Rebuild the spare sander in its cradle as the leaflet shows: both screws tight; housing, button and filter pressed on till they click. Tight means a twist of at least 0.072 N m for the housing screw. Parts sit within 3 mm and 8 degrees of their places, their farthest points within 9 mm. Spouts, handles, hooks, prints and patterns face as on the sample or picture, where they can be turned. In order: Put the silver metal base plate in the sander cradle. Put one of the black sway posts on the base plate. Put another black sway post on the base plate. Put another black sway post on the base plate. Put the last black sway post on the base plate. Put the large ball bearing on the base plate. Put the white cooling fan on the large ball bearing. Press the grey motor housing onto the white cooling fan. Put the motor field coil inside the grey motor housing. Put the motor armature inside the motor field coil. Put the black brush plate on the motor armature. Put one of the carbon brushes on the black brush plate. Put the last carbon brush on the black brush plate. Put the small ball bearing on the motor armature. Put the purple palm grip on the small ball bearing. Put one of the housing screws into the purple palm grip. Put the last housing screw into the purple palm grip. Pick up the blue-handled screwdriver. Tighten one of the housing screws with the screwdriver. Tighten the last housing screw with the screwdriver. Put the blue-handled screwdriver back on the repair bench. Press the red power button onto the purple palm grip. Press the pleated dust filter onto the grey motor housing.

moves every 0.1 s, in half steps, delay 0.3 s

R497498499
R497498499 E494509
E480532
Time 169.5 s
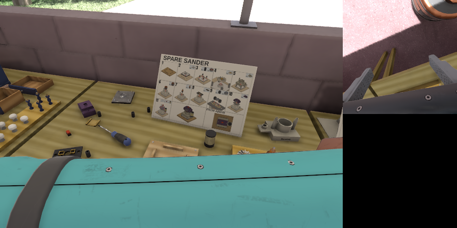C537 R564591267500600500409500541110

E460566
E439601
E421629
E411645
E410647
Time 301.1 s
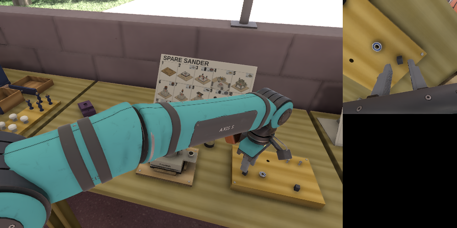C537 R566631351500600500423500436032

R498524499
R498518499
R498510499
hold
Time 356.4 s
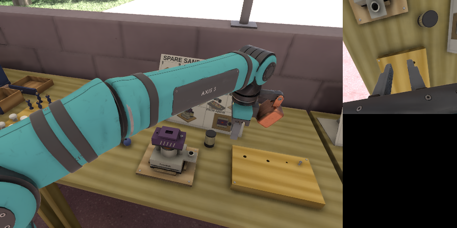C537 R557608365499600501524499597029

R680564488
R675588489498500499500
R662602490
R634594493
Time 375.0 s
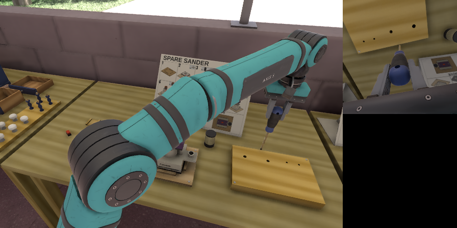C537 R591602379500600501403500524032

R499454513500500500508
R500472508
hold
R498492500
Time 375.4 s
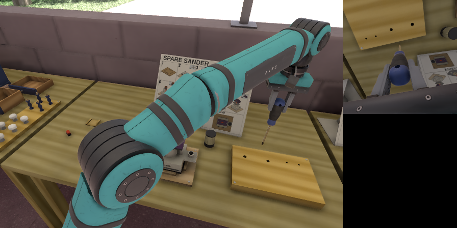C537 R591595382500600500403500524032

hold
hold
hold
hold
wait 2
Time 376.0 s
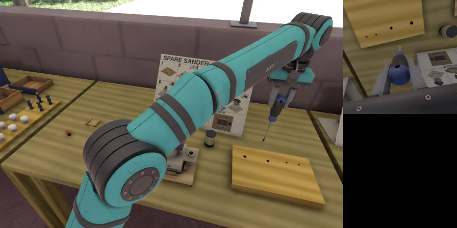C537 R591593383500600500403500524032

R496496499
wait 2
R481482497500492500490
R463464493500480500500
R424430486500460500500
R389404477500440498500
R353386471500420500500
R331382465500406500500
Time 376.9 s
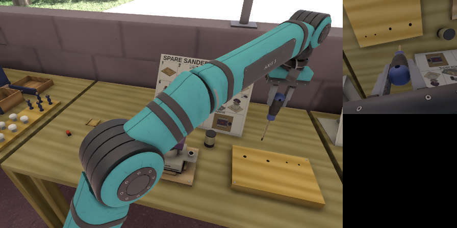C537 R588590382499600500402499519031

R319404464500398500500
R315430464500394500500
R312460465499394502500
R311480463499394502500
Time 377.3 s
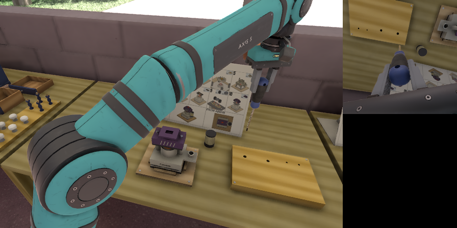C537 R567574378500600500403500477031

R315492463499396502500
R324498465499402501500
R351500471500416503500
R382504477501434502500
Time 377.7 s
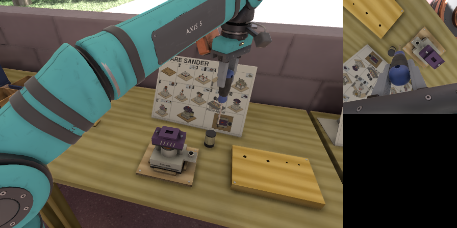C537 R538567373500600500431500428031

R424512485501458502500
R459520492500476500500
R482518495
hold
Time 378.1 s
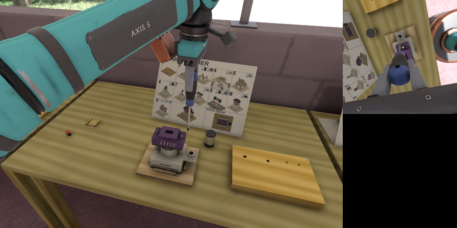C537 R515567368500600500469500405031

hold
hold
hold
hold
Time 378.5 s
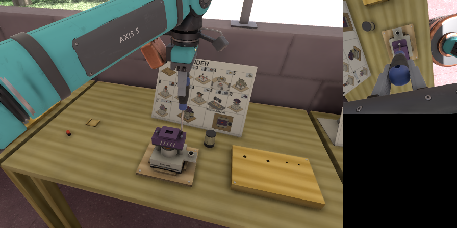C537 R512570368500600500476500403031

hold
R500498500
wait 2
R500500500500496500500
R500502500500492500500
R500506500500490500500
R500508498
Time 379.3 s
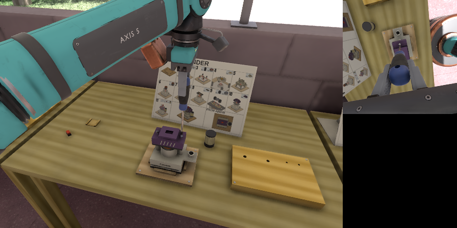C537 R512570368500600500476500403031

R498510498
R498510498
hold
hold
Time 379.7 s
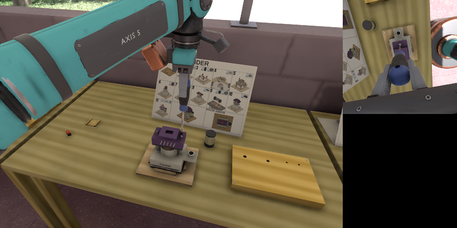C537 R512572368500600499480500402031

hold
R500502498500538500500
R500500500502576500500
R500500500502616500500
R500500500502636499500
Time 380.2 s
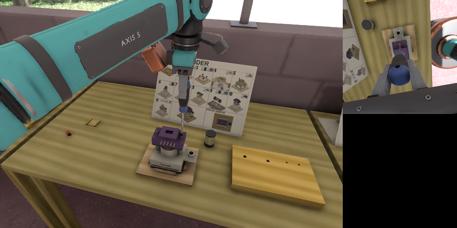C537 R512573368500600499480499402031

R500500500502648499500
R499500498502652499500
R500500497501654498500
R499500497501654498500
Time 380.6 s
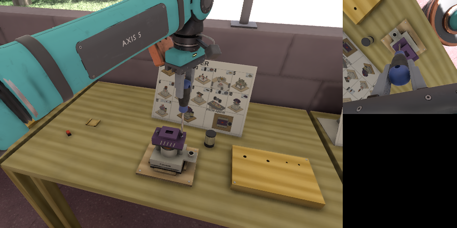C537 R512573368499600500430499429031

R501500498502654501500
R500500498502654500500
R500500498502654500500
R499500498502654499500
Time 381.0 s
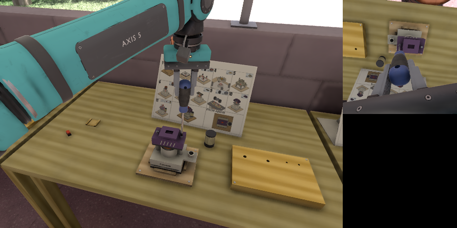C537 R513573368500600500400500503031

R498500497502656499500
R497500497501656499500
R497500498500656500500
R499500497500654500500
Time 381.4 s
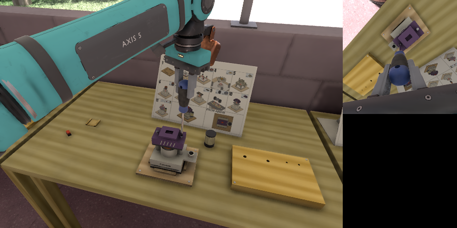C537 R513573368500600500435500576031

R498502498500654500500
R498502498502654500500
R496502499502654500500
R496500500502654499500
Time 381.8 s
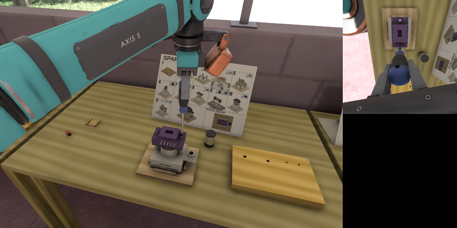C537 R513573367500600500522500597031

R497502500500654500500
R497502500500654500500
R497502501502656501500
R496500499503648499500
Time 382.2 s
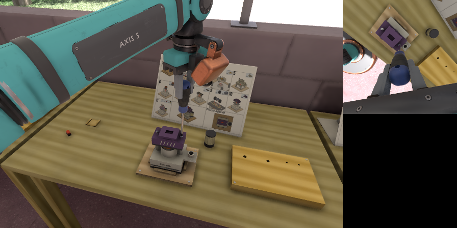C537 R513573367501600500581499558031

R498500500502610500500
hold
R498500501500526500500
hold
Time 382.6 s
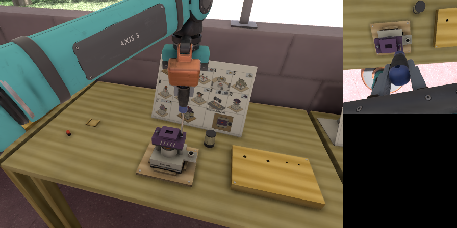C537 R512573367500600500598499481031

R497500499
hold
R499498498502496499500
R499496498502488499500
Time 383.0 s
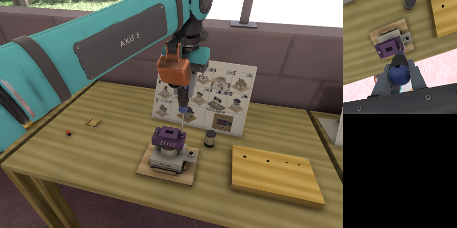C537 R512573367500600499593499463031

R499490498502476499500
R499486498500462500500
R499484498500436500500
R499488498500404500500
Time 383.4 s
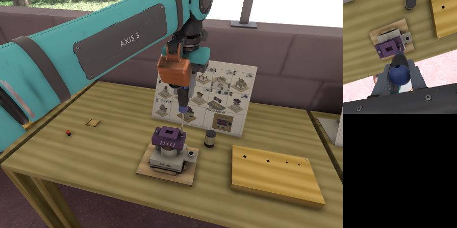C537 R512573367500600499595500468031

R500494498500376500500
R500498498500360498500
R500498498500352498500
R498498499501350498500
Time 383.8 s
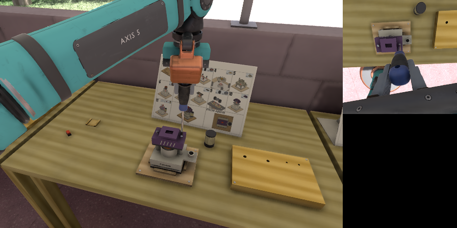C537 R513571367500600500600500502031

R498496499500350500500
R498496499500350500500
R500496500500350500500
R500498500500350500500
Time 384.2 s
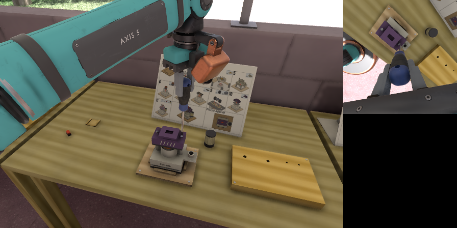C537 R513571367501600500569499572031

R498498501500350500500
R498498500500350500500
R498496500500350500500
R497496501500350500500
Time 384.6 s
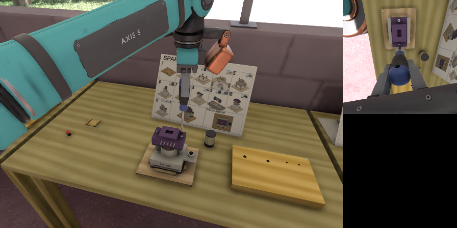C537 R513571368500600500495500600031

R497498501500350500500
R497498500500348500500
R497498500500348500500
R496496500500348500500
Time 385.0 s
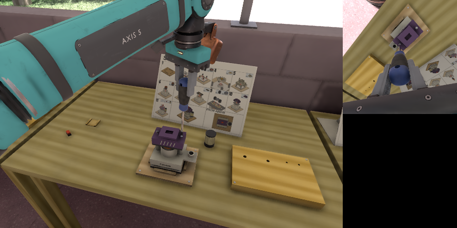C537 R513571368500600500424500565031

R496496499500350500500
R496496498500350502500
R497500497500350502500
R497502497499350502500
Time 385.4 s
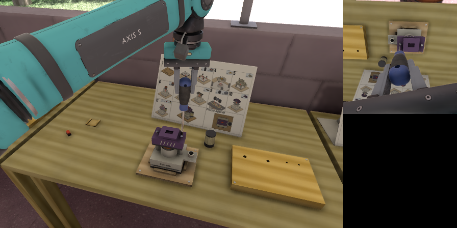C537 R513571368500600500401500489031

R497506498500366500500
R496510498500394500500
R496510498500450500500
R497506499500516500500
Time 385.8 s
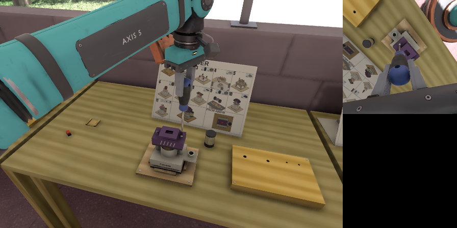C537 R512571368499600500440499420031

R499502498500578500500
R500500500500620500500
R500500500500642500500
R500500500500650500500
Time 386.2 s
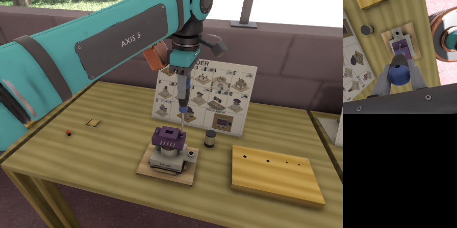C537 R512573368500600500461500408031

R499500499500652500500
R499500497500654500500
R499500497500654500500
R500500498500654500500
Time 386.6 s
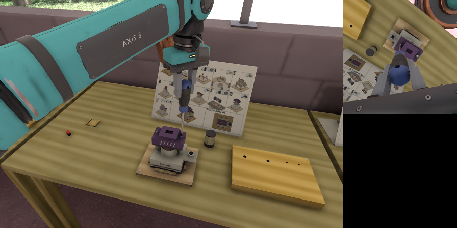C537 R513573368499600500410499457031

R500500498500654500500
R499500496500654500500
R498500496502654499500
R497500497502654499500
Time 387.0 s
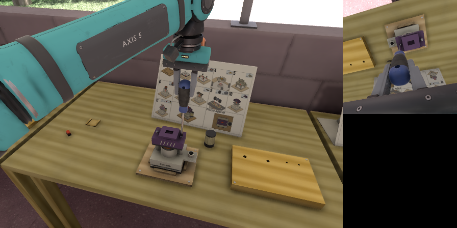C537 R513573368500600500407500536031

R497500497501654498500
R497500496500654500500
R497500497500654500500
R498500498502654500500
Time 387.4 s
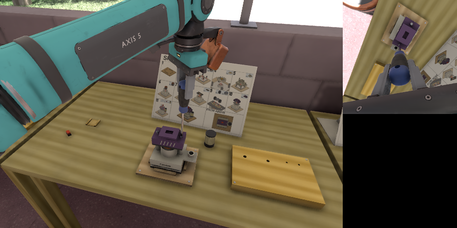C537 R513573367500600500463500593031

R498500498500654500500
R497500499500654500500
R497500499500654500500
R496500498500654500500
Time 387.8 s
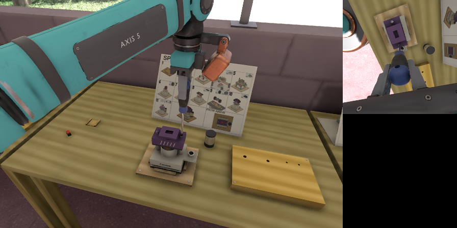C537 R513573367500600500543500590031

R496500499501654498500
R496500500501654498500
R496500499500630500500
R498500500500586500500
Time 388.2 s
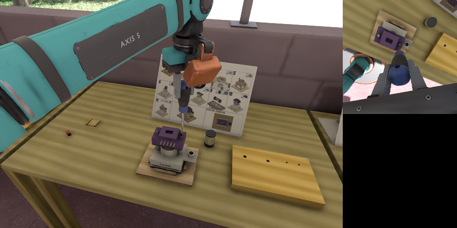C537 R513573367500600500595500530031

hold
hold
hold
hold
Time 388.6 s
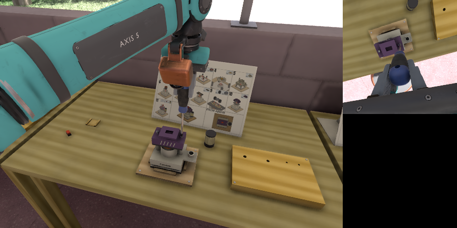C537 R512573367500600499594499467031

R499496498502494499500
R499492498502484499500
R499488498502470499500
R499486498502452499500
R499488498502420499500
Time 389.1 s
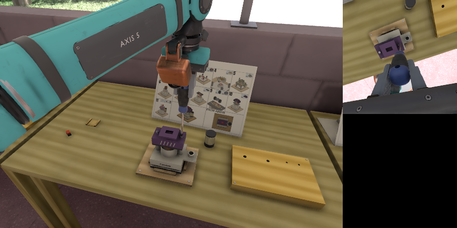C537 R512573367500600499593499464031

R499492496500388500500
R500494498500366498500
R500496498498354498500
R500496500500352498500
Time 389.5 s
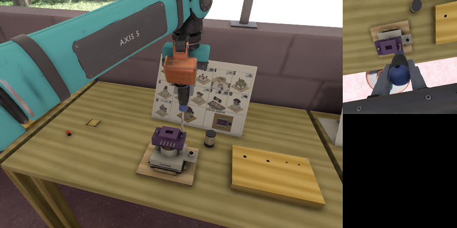C537 R512572367500600500599500486031

R498498499498350499500
R498498499500350500500
R499498499500350500500
R500498500500350500500
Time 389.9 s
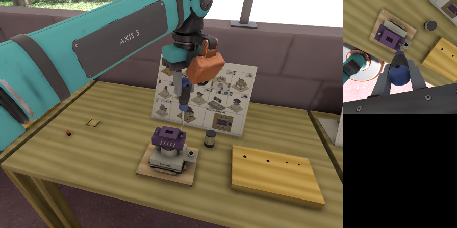C537 R513571367501600500582499557031

R500496500500350500500
R498496500500350500500
R498496500500350500500
R498498500500350500500
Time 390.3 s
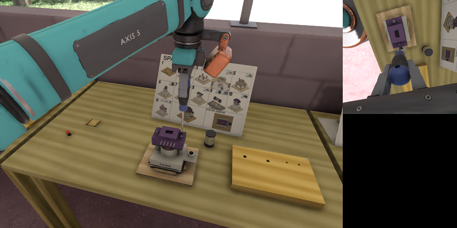C537 R513571367500600500516500599031

R497498501500348500500
R497498500500348500500
R496496501500348500500
R496496500500350500500
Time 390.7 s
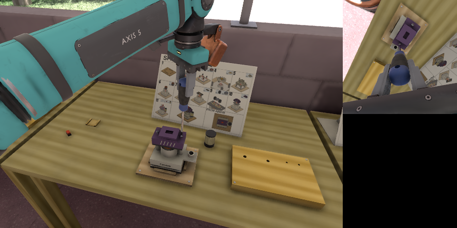C537 R513571368500600500439500579031

R496496499500350500500
R496498498500350500500
R496498498500350502500
R497502497499350502500
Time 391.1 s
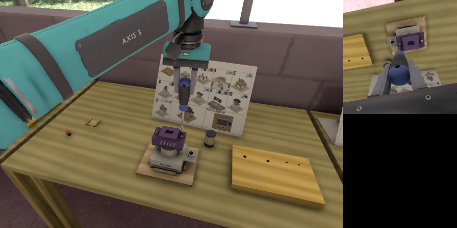C537 R513571368500600500400500509031

R497504498499354502500
R497508497500378500500
R498510497500416500500
R498508496500484500500
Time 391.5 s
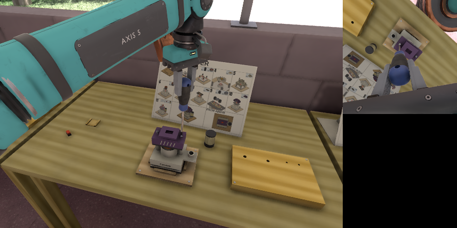C537 R512571368499600500425500434031

R499504498500548500500
R500500500500602500500
R500500500500632500500
R500500500500648500500
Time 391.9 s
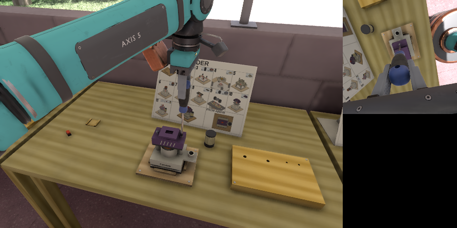C537 R512573368499600500468500405031

R499500498500652500500
R498500499500654500500
R499500497500654500500
R499500498500654500500
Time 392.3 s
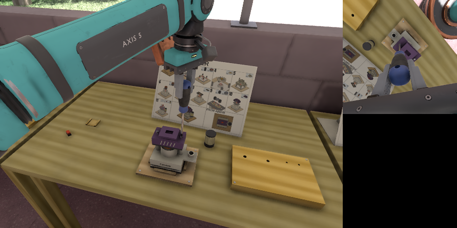C537 R513573368499600500421499439031

R500500498500654500500
R500500498500654500500
R499500496500654500500
R498500497500654500500
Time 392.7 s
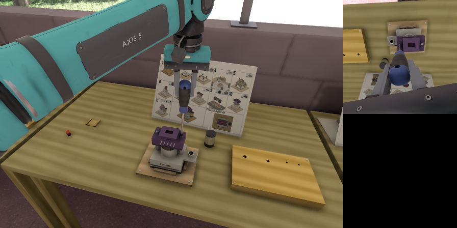C537 R513573368500600500401499517031

R497500497501654499500
R497500498500654500500
R497500497500654500500
R496500497500654500500
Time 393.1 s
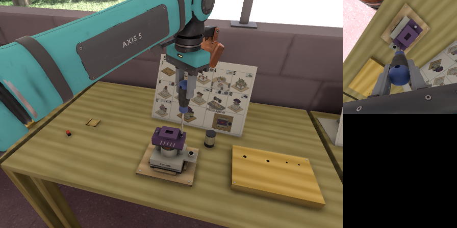C537 R513573368500600500445500583031

R496500498502654500500
R498500499500654500500
R497500499500654500500
R497500500500654500500
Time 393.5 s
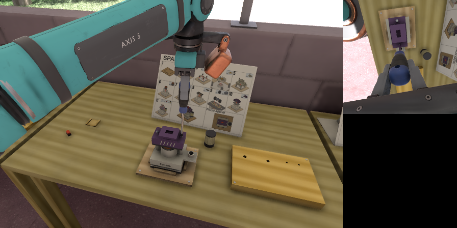C537 R513573367500600500524500597031

R496500499500654500500
R496500500501654498500
R496500499500648500500
R498500500500608500500
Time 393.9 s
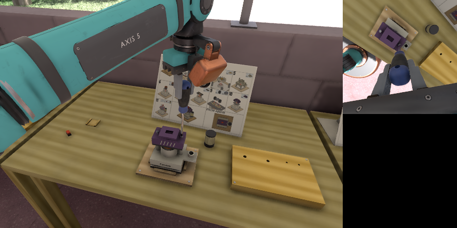C537 R513573367500600500587500549031

R498500498502564500500
hold
R499500498
hold
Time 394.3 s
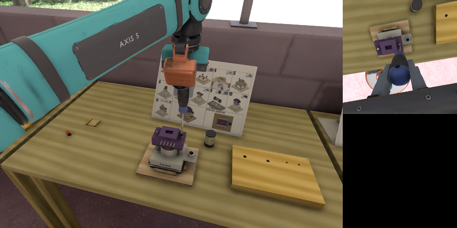C537 R512573367500600499596499473031

R500500500500502500500
hold
hold
R497496499500492500500
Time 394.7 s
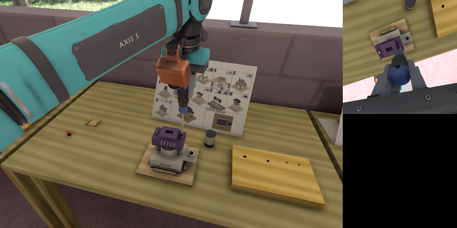C537 R512573367500600500593500463031

R499492498500484500500
R499488498500468500500
R499486498502452499500
R499488498502420499500
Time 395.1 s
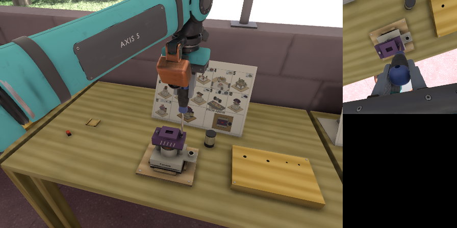C537 R512573367500600499593500464031

R500492498500388498500
R500494498500364498500
R498496498500354498500
R498496498500352500500
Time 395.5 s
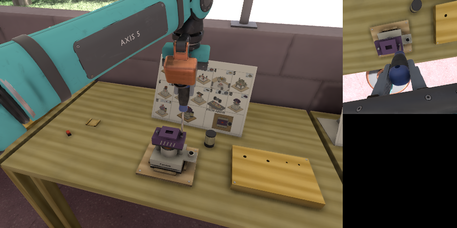C537 R512572367500600500599500485031

R499498497500350500500
R500498500500350500500
R500498500500350500500
R500498500500350500500
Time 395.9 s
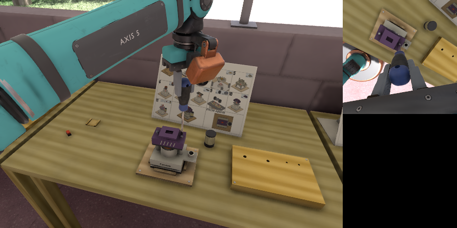C537 R513571367500600500576499565031

R498496501499350498500
R498496500500350498500
R498496500500350500500
R498498500500350500500
